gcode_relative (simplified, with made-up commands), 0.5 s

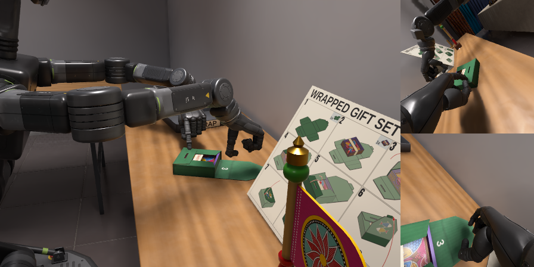R 678 -296 810, 0 2 -100, 98 18 0, 20, tips 16 22 106, 17 70 107, 7 44 73, -10 40 65, -22 39 59. L 578 -107 788, -1 -20 -98, 5 98 -20, 0, tips 33 -78 95, 29 -110 121, 6 -40 64, -10 -38 58, -22 -37 55. Base. Camera 299 -1102 1211, 28 89 -35, 95 -31 -2

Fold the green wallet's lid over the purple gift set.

T1 G91 G1 X26.2 Y-17.5 Z-12.9 A-1.0 B1.2 C-19.1 S21.3
T1 M100 (thumb) -0.1 -1.0 1.3
T1 M100 (index) -0.6 1.6 0.4
